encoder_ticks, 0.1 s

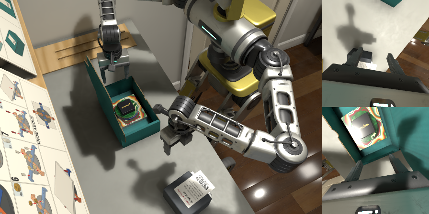R joints 84 51 -85 116 85 -88 -7, 403 -176 126, 6 5 -100, 95 -30 5, 77. L joints 89 55 -85 118 91 -94 -24, 388 207 152, 1 0 -100, -100 -5 -1, 70. Torso joints 389. Base. Camera 699 539 1037, -33 -45 -83, -82 57 2
3005,2624,1084,3373,3013,1043,1968,77,3055,2671,1085,3387,3082,980,1771,70,389,0,0,2048

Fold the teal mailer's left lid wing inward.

3013,2619,1079,3347,3039,1005,1823,77,3055,2671,1085,3387,3082,979,1771,70,389,0,0,2048
